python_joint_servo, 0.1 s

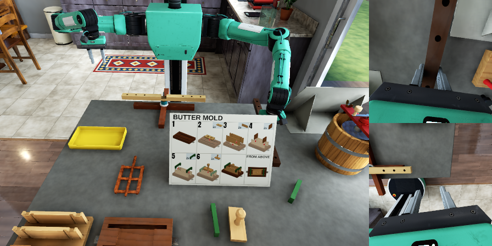R joints 106 80 -84 127 -75 105 41, 405 -384 285, 0 0 -100, 15 -99 0, 46. L joints 97 50 -118 69 102 -71 12, 686 474 65, 0 1 -100, -6 -100 -1, 30. Torso joints 587. Base. Camera 1465 60 787, -76 1 -65, -1 100 2
right.servo_j([1.847, 1.401, -1.469, 2.224, -1.304, 1.835, 0.709])
right.gripper.move(0.046)
left.servo_j([1.701, 0.878, -2.064, 1.208, 1.787, -1.236, 0.215])
left.gripper.move(0.030)
torso.move(0.587)
base.move(0.000, 0.000, 0.000)

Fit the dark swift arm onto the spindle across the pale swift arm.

right.servo_j([1.846, 1.401, -1.470, 2.224, -1.305, 1.834, 0.708])
left.servo_j([1.782, 0.896, -2.025, 1.231, 1.787, -1.349, 0.221])
left.gripper.move(0.020)
